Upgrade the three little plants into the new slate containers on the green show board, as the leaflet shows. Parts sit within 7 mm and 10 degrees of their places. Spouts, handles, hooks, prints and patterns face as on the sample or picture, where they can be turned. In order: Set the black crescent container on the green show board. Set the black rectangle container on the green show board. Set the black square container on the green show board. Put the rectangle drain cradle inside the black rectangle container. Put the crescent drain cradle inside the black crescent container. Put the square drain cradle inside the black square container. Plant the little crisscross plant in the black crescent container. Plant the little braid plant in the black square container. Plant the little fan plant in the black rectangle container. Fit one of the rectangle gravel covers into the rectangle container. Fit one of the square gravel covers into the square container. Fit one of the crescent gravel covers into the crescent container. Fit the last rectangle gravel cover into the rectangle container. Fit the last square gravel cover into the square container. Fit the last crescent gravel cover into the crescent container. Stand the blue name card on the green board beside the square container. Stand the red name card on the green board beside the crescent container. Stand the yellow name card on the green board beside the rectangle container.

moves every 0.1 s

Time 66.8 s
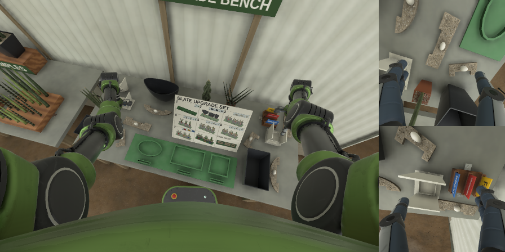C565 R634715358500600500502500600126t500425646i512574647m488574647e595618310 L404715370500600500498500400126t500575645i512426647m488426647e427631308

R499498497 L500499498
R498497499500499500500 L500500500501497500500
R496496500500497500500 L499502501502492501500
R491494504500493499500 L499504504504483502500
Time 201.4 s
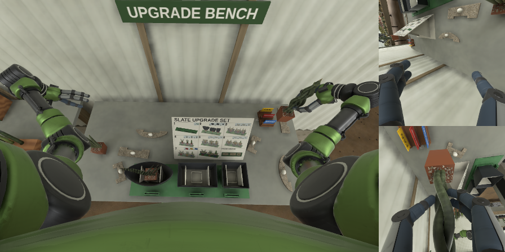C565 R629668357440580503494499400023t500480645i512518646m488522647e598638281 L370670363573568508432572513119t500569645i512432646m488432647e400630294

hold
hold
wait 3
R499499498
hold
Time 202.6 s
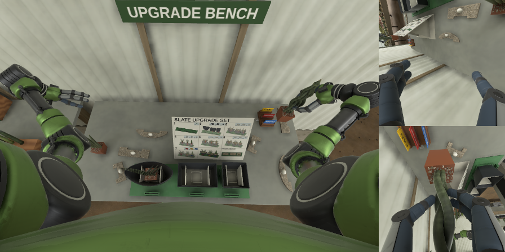C565 R629668357440580503494499400023t500480645i512518646m488522647e598639281 L370670363573568508432572513119t500569645i512432646m488432647e400630294

B485513500
B476520500
Rt500509497i500492497m500491498 B469526500
B462531500
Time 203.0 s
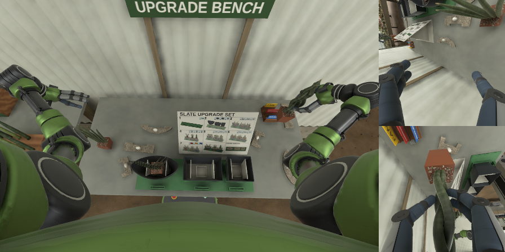C565 R628668356440580503494499400023t500480645i512518646m488522647e598639281 L369670362573568508432572513119t500569645i512432646m488432647e401631294

B457536500
B453540500
B450542500
B448543500
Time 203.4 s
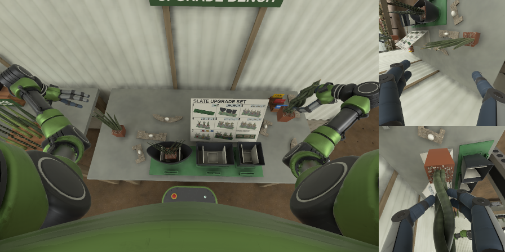C565 R629668357440580503494499400023t500480645i512518646m488522647e600639284 L370670363573568508432572513119t500569645i512432646m488432647e403631296

B447544500
B448544500
B450542500
B453539500
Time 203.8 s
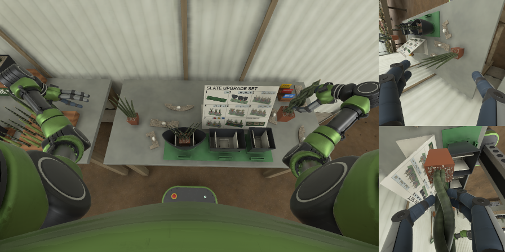C565 R629668357440580503494499400023t500480645i512518646m488522647e598639282 L370670363573567508432572513119t500569645i512432646m488432647e401630295

B457535500
B463531500
B470525500
B478519500
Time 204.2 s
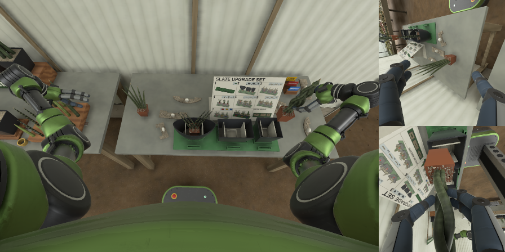C565 R629667358440580503494499400023t500480645i512518646m488522647e600639284 L371671364574567508432573513119t500569645i512432646m488432647e402630297

B485512500
B493506500
hold
hold
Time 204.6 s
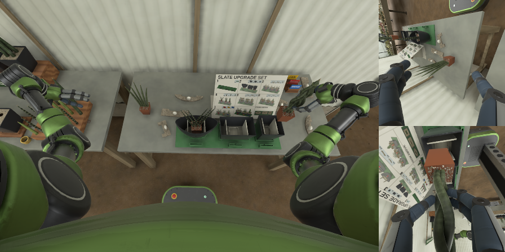C565 R629668358440580503494499400023t500480645i512518646m488522647e598638282 L370671364573567508432572513119t500569645i512432646m488432647e401630295

hold
hold
hold
hold
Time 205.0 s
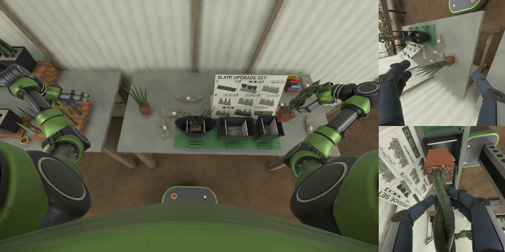C565 R629668357440580503494499400023t500480645i512518646m488522647e597639281 L370670363573568508432572513119t500569645i512432646m488432647e400630293

hold
hold
hold
hold
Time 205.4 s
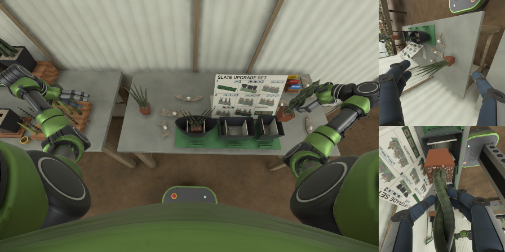C565 R629668357440580503494499400023t500480645i512518646m488522647e598639281 L370670363573567508432572513119t500569645i512432646m488432647e400630294

hold
hold
R498501497 L502501499501499501500t500494500i500505500m500505500
R496504497 L506504501501499502500
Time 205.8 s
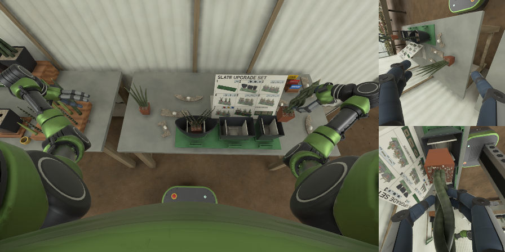C565 R629668357440580503494499400023t500480645i512518646m488522647e598639281 L370670363573568508432572513117t500567645i512433647m488433647e401631294

R493509495501499501500 L512508503503498505500t500494500i500505500m500505500
R490514494 L519513506504496507500i500501500m500501500
R485522491501498501500 L529520508507494511500t500494501i500505501m500504501
R482528489500498501500 L539527511509492515500t500499500i500502500m500502500
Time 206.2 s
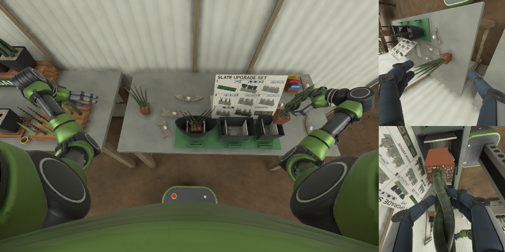C565 R625674355439579503495500400023t500480645i512518646m488522647e595641279 L377676366566574516425564513103t500560646i512439647m488439647e407637290

R485532491500498501500 L548533513512490518500t500501500
R491532494 L554537514515488521500
R496527497 L558538514517488522500
R498519498 L560538513518488522500
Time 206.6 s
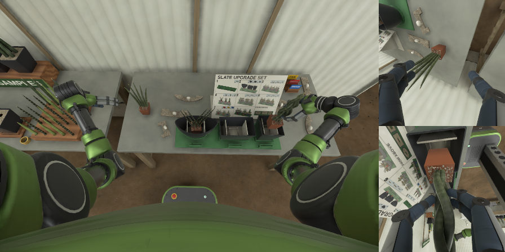C565 R621685353438579502497500400023t500480645i512518646m488522647e591644277 L395689372543583536410542510104t500561646i512440647m488440647e427649278

R500509499 L560538512519489521500
R500503499 L559538511520490521500
L557537511522492519500
L554535512522494518500
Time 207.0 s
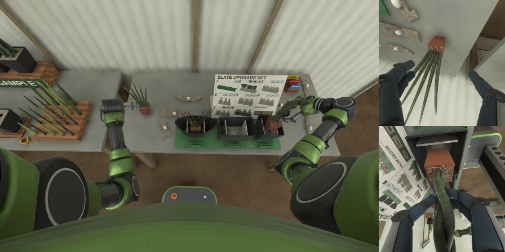C565 R621687353438579502497500400023t500480645i512518646m488522647e591644277 L414702377517579558402516506105t500562646i512440647m488440647e441656261

L546531514520497514500
L536526517516499510500
L521518517510500505500
L510511514505500502500
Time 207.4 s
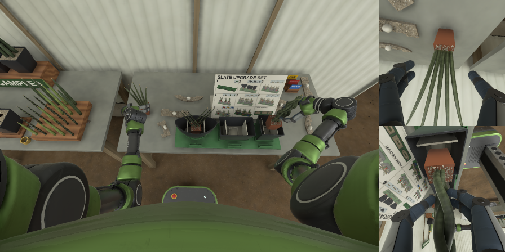C565 R621687354438579502497500400023t500480645i512518646m488522647e591644277 L425710383507570571400504506105t500562646i512440647m488440647e444656256

L502504509
hold
hold
hold
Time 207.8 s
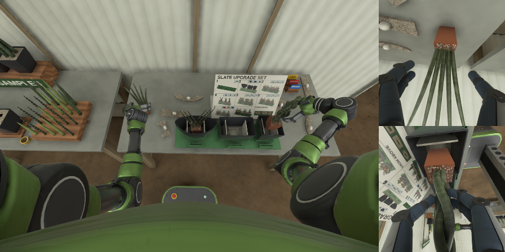C565 R621687353438579502497500400023t500480645i512518646m488522647e591644277 L426711384507569572400504506105t500562646i512440647m488440647e445656258

hold
hold
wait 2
R498497499 L497500499
R498497499 L496500499
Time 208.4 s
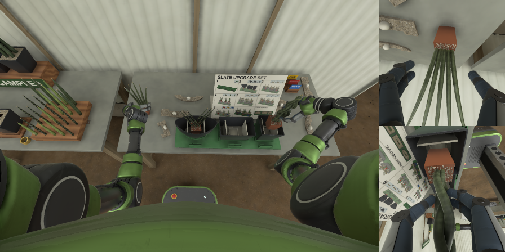C565 R621686354438579502497500400023t500480645i512518646m488522647e591644277 L426711384507569572400504506105t500562646i512440647m488440647e445656258

hold
hold
hold
L499500500
R499500499500499500500 L500501503
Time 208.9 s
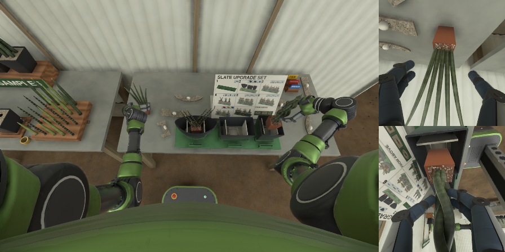C565 R621686354438579502497500400023t500480645i512518646m488522647e591644277 L425711384507569572400504506105t500562646i512440647m488440647e444656258

R498503499 L500502507
R498507500500497499500 L501505514
R498510500500497499500 L501507520
R498514500500497499500 L501508522
